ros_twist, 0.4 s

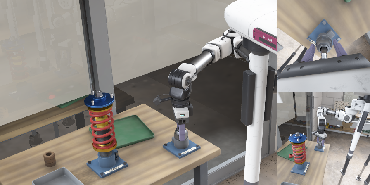R 436 262 70, 0 1 -100, 96 -29 0, 60. Base. Camera -935 875 991, 85 -28 -44, -35 -93 -7

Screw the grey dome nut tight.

twist: {linear: {x: 0.000, y: 0.000, z: 0.000}, angular: {x: 0.00, y: 0.00, z: 0.00}}
gripper: {position: 0.034}
cmd_vel: {linear: {x: 0.000, y: 0.000}, angular: {z: 0.000}}
